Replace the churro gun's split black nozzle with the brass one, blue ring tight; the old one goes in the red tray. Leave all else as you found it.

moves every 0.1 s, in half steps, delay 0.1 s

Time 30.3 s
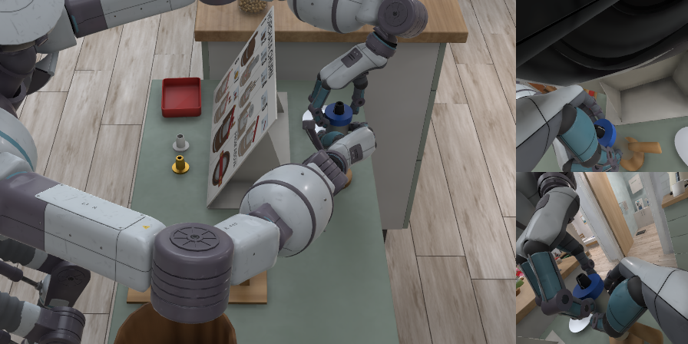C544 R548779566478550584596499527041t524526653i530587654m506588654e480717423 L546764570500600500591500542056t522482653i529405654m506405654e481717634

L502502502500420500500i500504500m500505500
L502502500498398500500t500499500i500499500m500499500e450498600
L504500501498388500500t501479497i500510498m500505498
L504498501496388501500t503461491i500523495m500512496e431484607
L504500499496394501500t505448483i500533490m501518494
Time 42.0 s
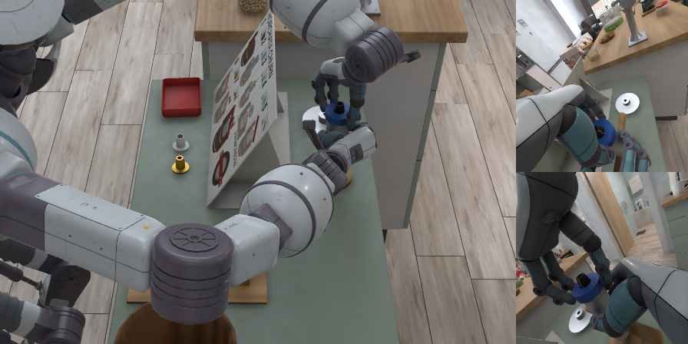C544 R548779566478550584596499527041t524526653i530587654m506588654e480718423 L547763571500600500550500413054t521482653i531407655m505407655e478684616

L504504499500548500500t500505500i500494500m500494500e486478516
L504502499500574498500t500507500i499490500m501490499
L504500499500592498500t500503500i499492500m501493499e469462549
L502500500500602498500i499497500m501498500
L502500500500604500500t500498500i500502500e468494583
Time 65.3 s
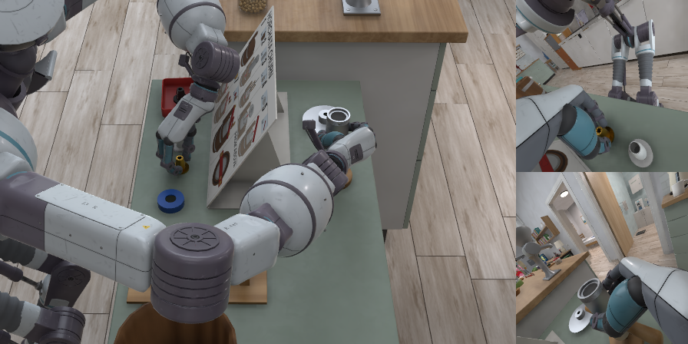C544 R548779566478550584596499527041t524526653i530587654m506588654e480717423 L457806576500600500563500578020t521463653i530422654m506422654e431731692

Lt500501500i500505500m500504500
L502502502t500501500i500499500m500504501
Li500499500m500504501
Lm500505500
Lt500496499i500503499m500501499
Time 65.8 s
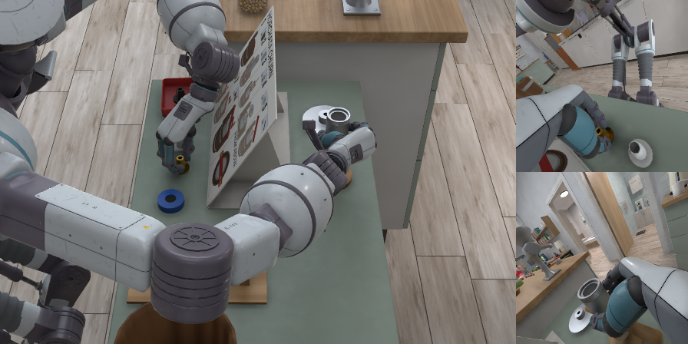C544 R548779566478550584596499527041t524526653i530587654m506588654e480717423 L457806576500600500563500578016t521463653i530424655m506427655e431732693

Lt501488497i500508498m500503498
Lt501484496i500510497m500503498
Lt502483495i500510497m500505498
Lt502481494i499512496m500506497
Lt502481494i499513495
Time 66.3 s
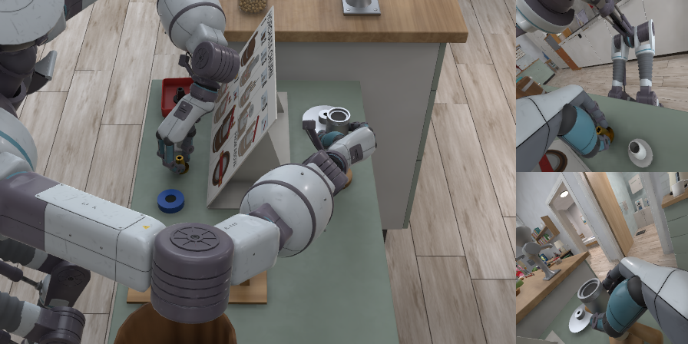C544 R548779566478550584596499527041t524526653i530587654m506588654e480717423 L457806576500600500563500578011t521459653i531426654m505429654e431732693

Lt502481494i499514495m501507497
hold
L502500500
L502486500
L504466499
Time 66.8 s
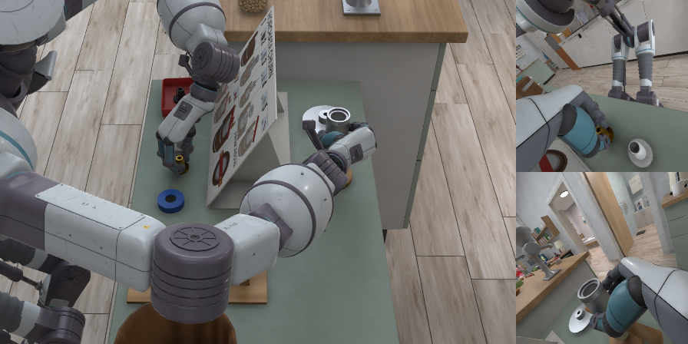C544 R548779566478550584596499527041t524526653i530587654m506588654e480717423 L457806576500600500563500578011t521459653i530426654m506429654e431732693

L514436500
L526414498500498500500t502479493i499515495e505464495
L544396496t502476492i499517494m501508497e513452492
L556388496500498500500t503473490i499519493m501509496e520450485
L564386495500496502500t503472489i499519492e527456480
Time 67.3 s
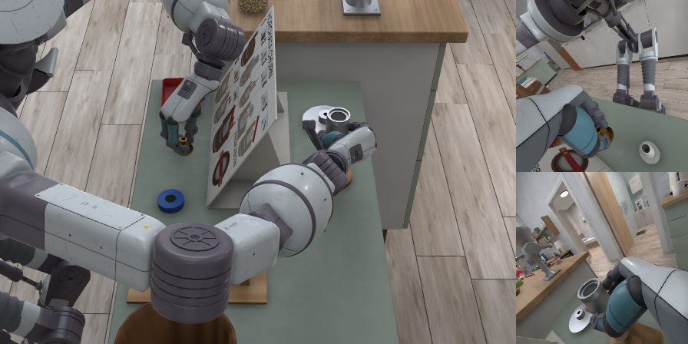C544 R548779566478550584596499526041t524526653i530587654m506588654e480717423 L463785576500600500562500579010t521459653i531427654m506429654e432722691

L568386494m500510495e531454475
L572392494500496502500e534456473
L580390493500494500500e534452469
L584400492502492500500e537454464
L590404493502494500500e542454458
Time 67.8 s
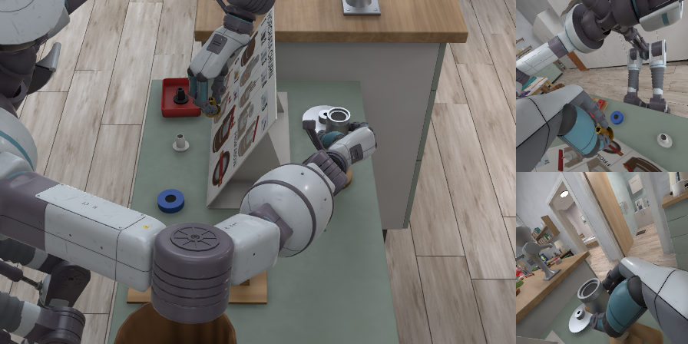C544 R548779566478550584596499527041t524526653i530587654m506588654e480718423 L482756575500600499558501581009t521458652i531427654m505429654e441710684

L598410492500494500500e546460453
L604416491500494500500e547462449
L610430492502494500500e550464442
L616438489502494498500e553468436
L626460488500494498500e558480429
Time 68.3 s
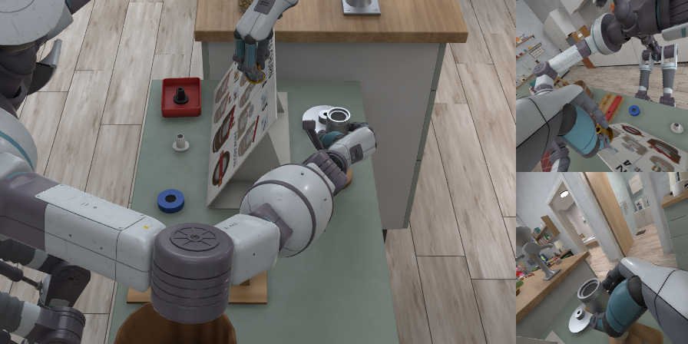C544 R548779566478550584596499527041t524526653i530587654m506588654e480717423 L508733573499600500553501584009t521458652i531427654m505429654e454700670

L632486489500494498500e564492422
L630522489502494498500e560504425
L620554491502494498500e556516429
L598586492e547534445
L572604496502496498500e535546465
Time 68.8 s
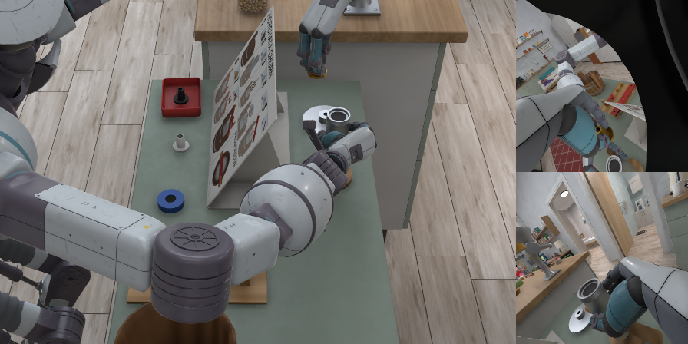C544 R548779566478550584596499527041t524526653i530587654m506588654e480717423 L536733571499600499550501587009t521458652i531427654m505429654e467701654

L544598498e518540485
L522578501
L508546501
hold
L502506500
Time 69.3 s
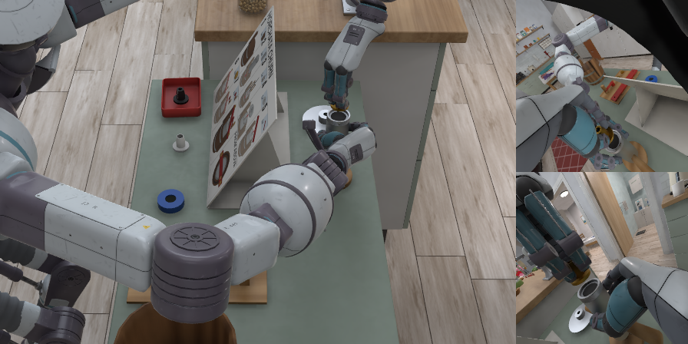C544 R548779566478550584596499527041t524526653i530587654m506588654e480717423 L547753570500600500548500588009t521458652i531427654m505429654e472710650

L502504500
hold
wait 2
L502504500
Lt504473490i498520492
hold
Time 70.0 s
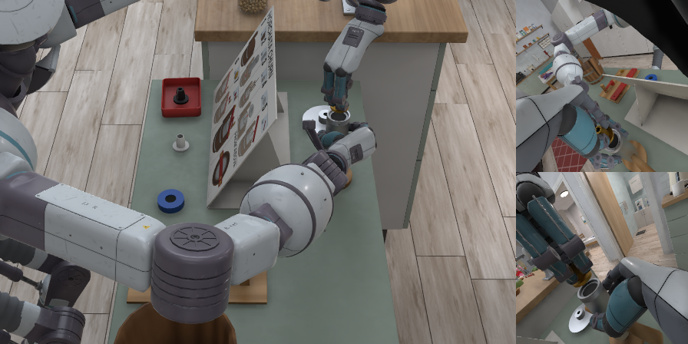C544 R548779566478550584596499527041t524526653i530587654m506588654e480717423 L546754570500600500548500588009t521458652i531427654m505429654e472710650

hold
L504510501
L505518503
L505524503
L503524504
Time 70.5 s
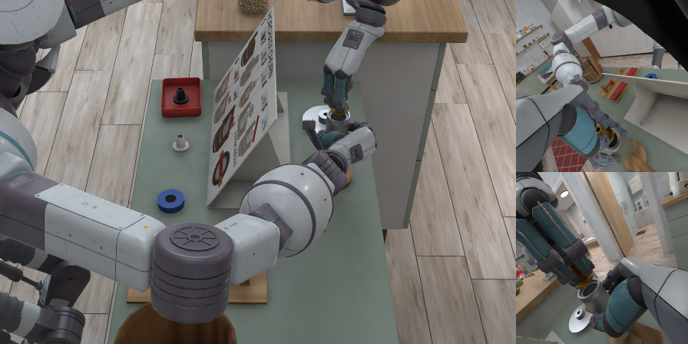C544 R548779566478550584596499527041t524526653i530587654m506588654e480717423 L547756570500600500548500588009t521458652i531427654m505429654e472711650

L502524502
L502522502e500504502
L502516502
L502510502
hold
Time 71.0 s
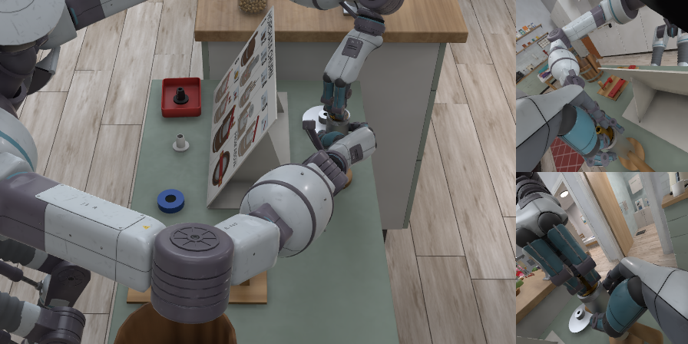C544 R548779566478550584596499527041t524526653i530587654m506588654e480717423 L547761571500600500548500588009t521458653i531427654m505430654e472714651

L504508499
hold
hold
L504502499
hold
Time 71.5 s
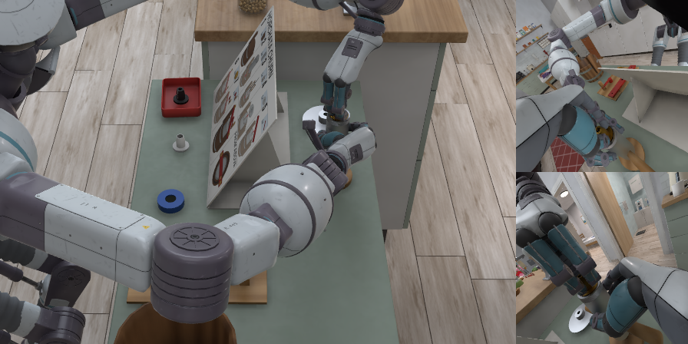C544 R548779566478550584596499527041t524526653i530587654m506588654e480717423 L547761571500600500548500588009t521458653i531427654m505430654e472714651

hold
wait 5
Lt504474490i498519492m501509496
L502504502t502487496i499509497m501504498
L502506502500502500500t500501500i501500500m500501500
Li501500500m500499500
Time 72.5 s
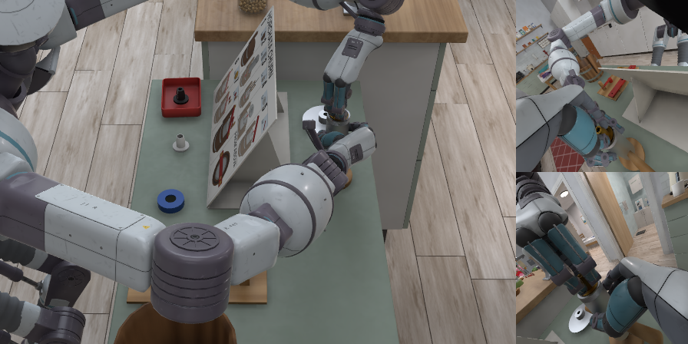C544 R548779566478550584596499527041t524526653i530587654m506588654e480717423 L547761571500600500548500587010t521459653i530427654m505430654e472714651

L504506501500502500500i500499500m500499500
L502506502500504500500t500500499m500498500
L502500502t500501500i500499500m500498500
L502484500t500505500i500495500m500494500
L500464502t500509501i499490500m501487500
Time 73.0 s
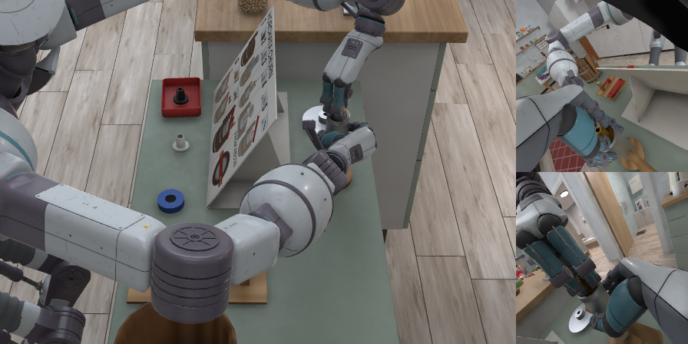C544 R548779566478550584596499527041t524526653i530587654m506588654e480717423 L547761571500600500551500586015t521462653i531425655m505427654e472714650

L491444507t500511501i499487500m501485500e496472503
Re503504504 L478432515t500511500i499488500m501487500e484462516
L448426530t500511500i500489500m500490500e464462546
L417432542t500511500i500490500m500490500e444468573
L391444544t500511500i500489500m500489500e432480587
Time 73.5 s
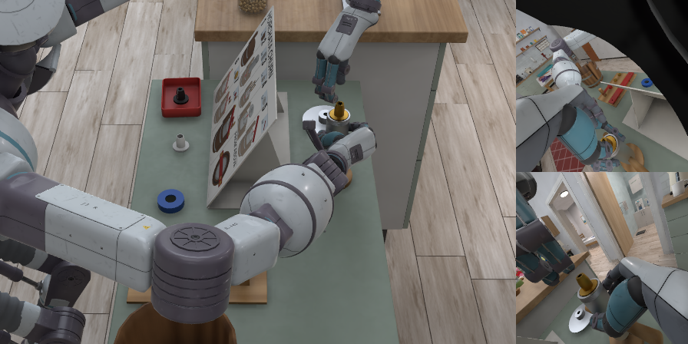C544 R548779566478550584596499527041t524526653i530587654m506588654e480717423 L539744575501600500551500586048t521477653i530407655m506408654e465705659

L380460538t500511500i500489500m500489500e427486585
L374482524t500512500i500489500m500489500e427500581
L370502513t500512500i500489500m500489500e430506573
L372522498t500512500i500489500m500489500e436510562
L375538486t500507500m500492500e443516553
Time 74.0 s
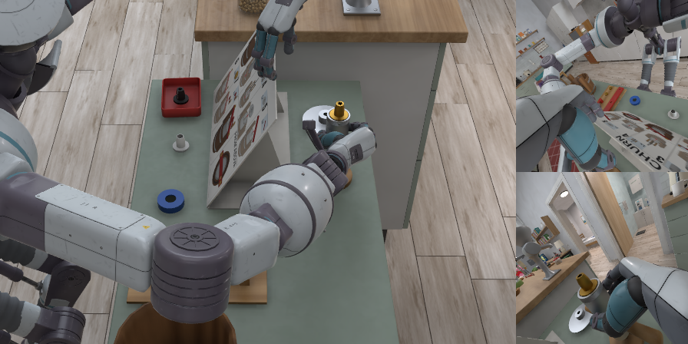C544 R548779566478550584596499527041t524526653i530587654m506588654e480717423 L510737581502600500550499586079t521492653i530392655m506393654e449704676

L383556472e455522541
L392568463499502504500e466522531
L400578454
L410586448
L419592445e506526499
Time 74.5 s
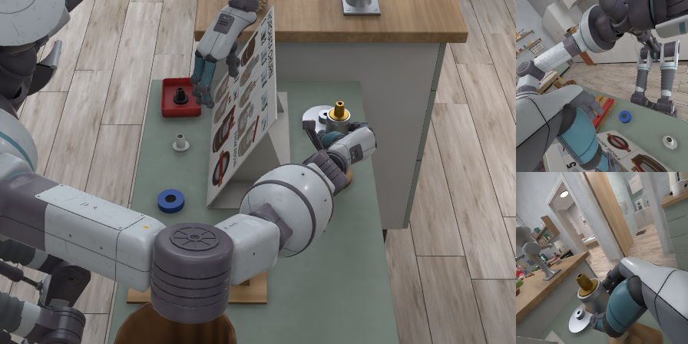C544 R548779566478550584596499527041t524526653i530587654m506588654e480717423 L480751573501600500551499586094t521499653i530385655m506385654e438709686

L427598442
L435602439
L440606436e537536476
L449608439e542534470
L457604444e545536463
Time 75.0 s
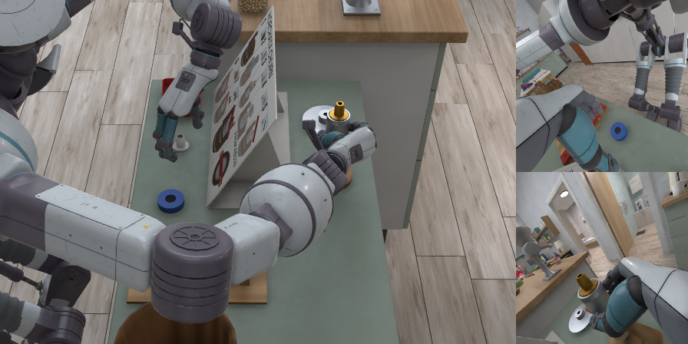C544 R548779566478550584596499527041t524526653i530587654m506588654e480717423 L459779556500600500551500586094t521499653i530385655m506385654e445717682

L472588458e535536475
L486564474
L494534487
L497514496
L502502500
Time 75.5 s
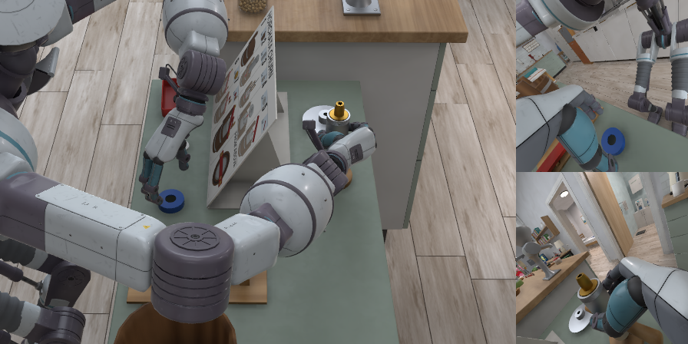C544 R548779566478550584596499527041t524526653i530587654m506588654e480717423 L454795548500600500551500586094t521499653i530385655m506385654e451723677

hold
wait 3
L504500499
hold
hold
hold
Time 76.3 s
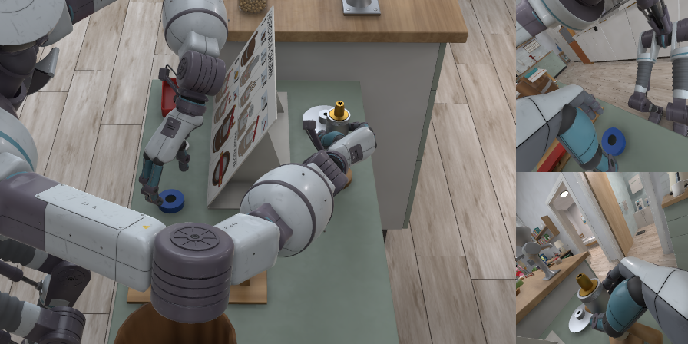C544 R548779566478550584596499527041t524526653i530587654m506588654e480717423 L454795548500600499551500586094t521499653i530385655m506385654e451724677

L500512500t500497500i499503500m500504500
L500524500t500496500i499505500m500505500
L500534500t500496500m500505500
L502536502t500496500i500504500m500505500
L502534502t500496500i500504500m500505500e503510495
L500534502t500496500i500504500m500505500
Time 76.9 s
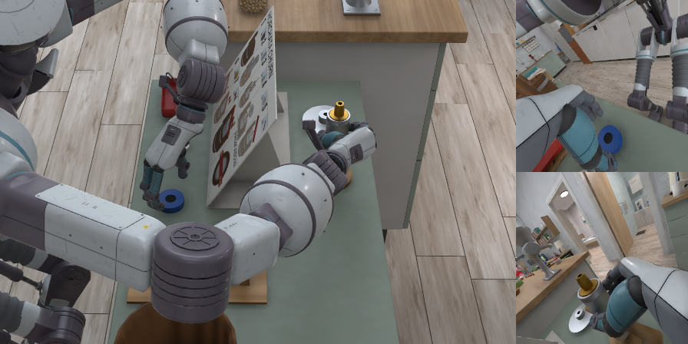C544 R548779566478550584596499527041t524526653i530587654m506588654e480717423 L454802548500600500551501586083t521495653i529390655m506391654e452728677

L502530500t500496500i500504500m500505500
L502528500t500496500i500505500m500505500
L502520500t500496500m500505500
L502514500t500496500i500505500m500505500
Lt500496500i500505500m500505500
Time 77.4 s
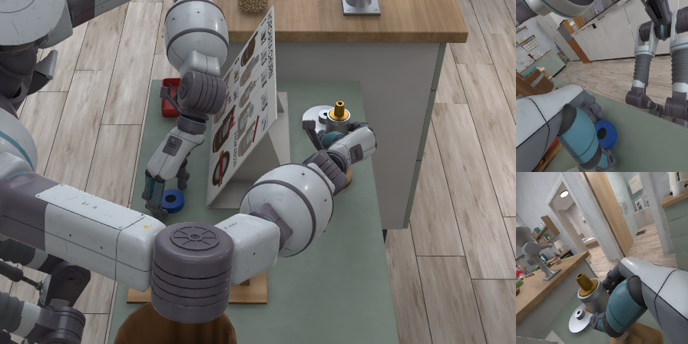C544 R548779566478550584596499527041t524526653i530587654m506588654e480717423 L454808548500600500551500586071t521489653i529396655m506398654e452730676

Lt500496500i500505500m500505500
Lt500496500i500505500m500505500
Lt500496500i500505500m500505500
Lt500496500i500505500m500505500
Lt500495500i500505500m500505500
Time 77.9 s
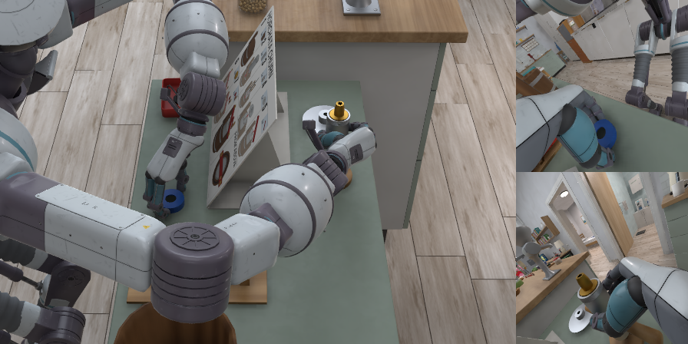C544 R548779566478550584596499527041t524526653i530587654m506588654e480717423 L454808548500600500551500586058t521484653i529405655m506406654e452731676

Lt500495500i501505500m500505500
Lt500500499i501505500m500499500
Lt501491499i500506499m500503499
Lt502470495i499517496m500509497
Lt504452487i499528491m501516495
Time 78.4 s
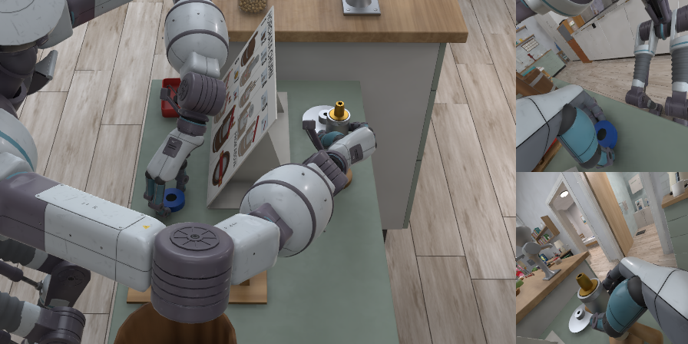C544 R548779566478550584596499527041t524526653i530587654m506588654e480717423 L454808548500600500551500586054t521483653i530409655m506409654e452731676

Lt505448483i499532489m501517494
Lt505447482i500534489m501519494
hold
hold
L502480502500498500500t506448482
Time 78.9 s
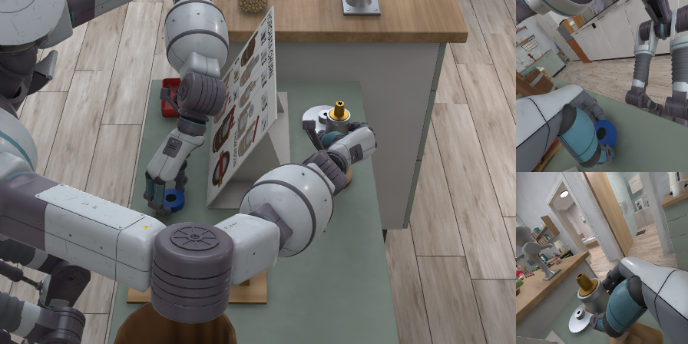C544 R548779566478550584596499527041t524526653i530587654m506588654e480717423 L454809548500600500551500586049t521480653i532410654m506410654e452731676

L504456501500492500500e491472507
L513422504500476500500e477448520
L525400506500456502500e460434532
L538386511500434502500
L548386511500418500500
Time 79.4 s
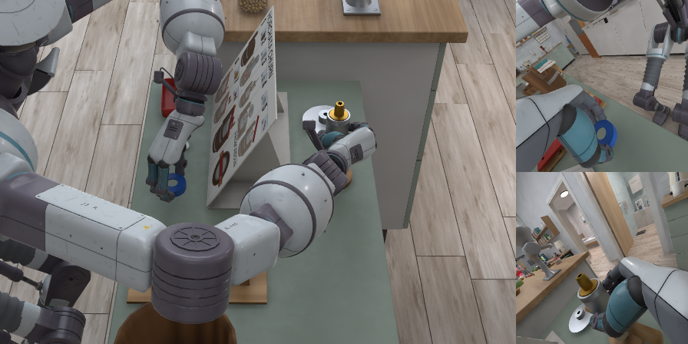C544 R548779566478550584596499527041t524526653i530587654m506588654e480717423 L456794549500600500536500593049t521480653i532410654m506410654e447721680

L550402513500416500500e442428533
L548416511500418500500
L546428510500418500500
L548432509500418500500t508448482m501520494
L550438511500418500500e499470494
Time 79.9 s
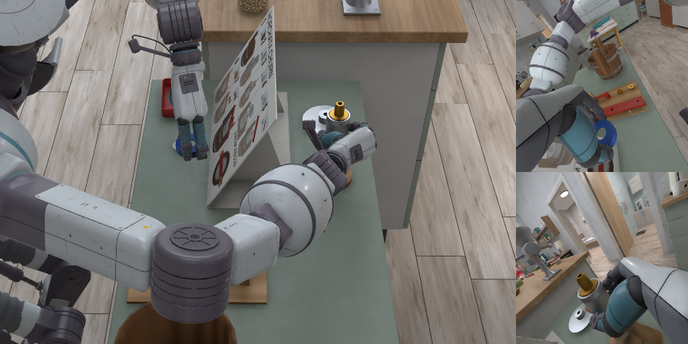C544 R548779566478550584596499527041t524526653i530587654m506588654e480717423 L469767552500600500457500590049t521480653i532410654m506410654e434701687

L552438513500414500500
L557442514500408500500e531466465
L558442512502406500500e547460451
L562446511502406500500e562468439
L565450513504408499500e566464428
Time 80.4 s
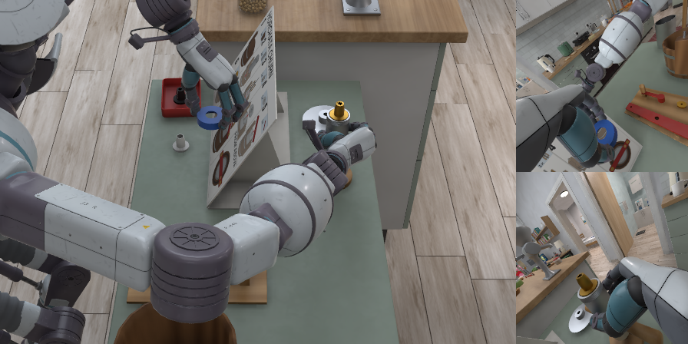C544 R548779566478550584596499526041t524526653i530587654m506588654e480717423 L481752555499600499408499540049t523480653i532410654m506410654e439694681

L565454513504408499500e563450418
L566458513504406499500e556438413
L571462514504406499500e552442410
L575466515504406501500e541436409
L577472517504406501500e537442408
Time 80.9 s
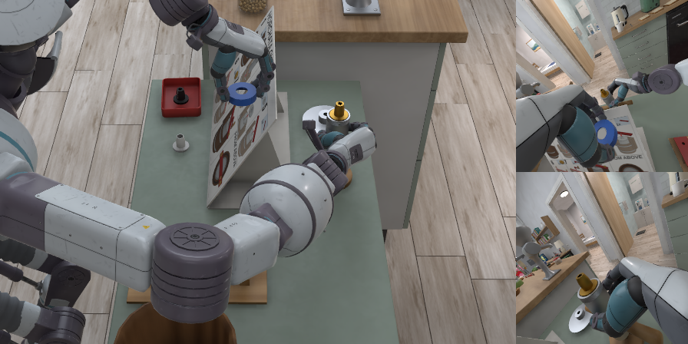C544 R548779566478550584596499527041t524526653i530587654m506588654e480717423 L500739560500600498413499451049t523480653i532410654m506410654e455679658

L581476517504406501500e539458409
L587486518504408501500e546482413
L596496520503408504500e539478409
L602510522503408504500e531468405
L608522523502406502500e530470397
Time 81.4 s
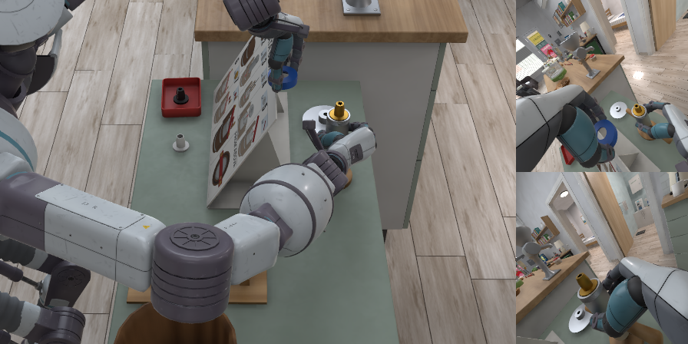C544 R548779566478550584596499527041t524526653i530587654m506588654e480717423 L521733565500600499479499402049t523480653i532410654m506410654e464671636

L608542523502410500500e538496400
L606566523502420500500i497534489e548530412
L588576520502438500500e544540429
L556572512502460500500e529528447
L527550504500480500500e513510466
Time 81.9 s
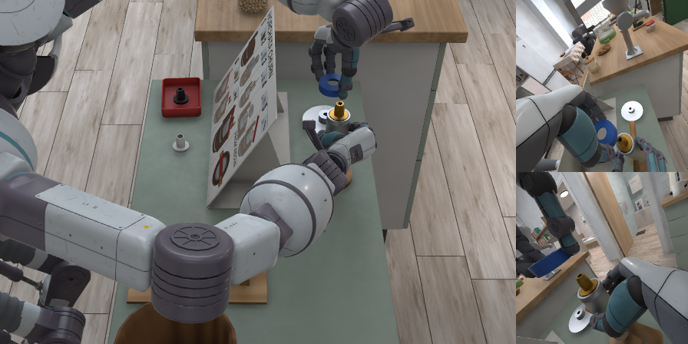C544 R548779566478550584596499527041t524526653i530587654m506587653e480717423 L546746572499600500547500412049t523480653i531410655m506411654e474676615

L508526501e504500485
L504508501500498498500
L502502502
hold
L502506500
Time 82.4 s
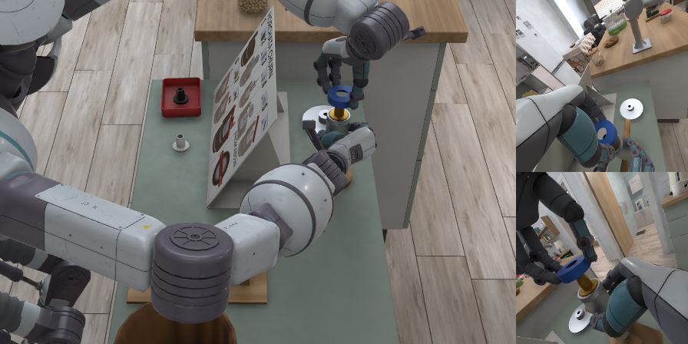C544 R548779566478550584596499526041t524526653i530587654m506588654e480717423 L548751572500600500552500415049t524480653i531410655m506411654e475676613

L502518500
L500528500
L500532498
L500532498
L502532498
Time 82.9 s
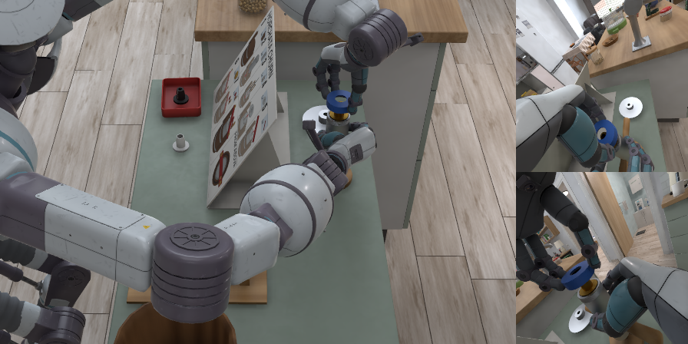C544 R548779566478550584596499527041t524526653i530587654m506588654e480717423 L547756572500600500552500415049t524480653i531410655m506411654e476678614

L502530500t504447482
L502528502
L502522502
L502518500
hold
